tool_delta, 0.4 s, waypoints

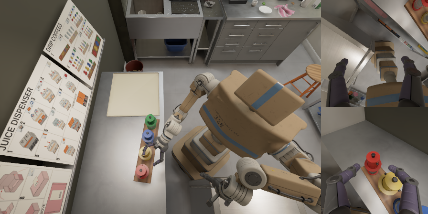R -62 905 143, -57 59 -57, -71 0 70, 69, tips 0 -43 146, 0 43 147. L 241 776 -8, 0 100 0, -62 0 79, 126, tips 0 75 146, 0 -74 147. Base. Camera 1134, 0 89 46, 100 0 0

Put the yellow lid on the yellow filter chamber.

R493378489516511490501t500500501i500501500 L500500500 B500500500
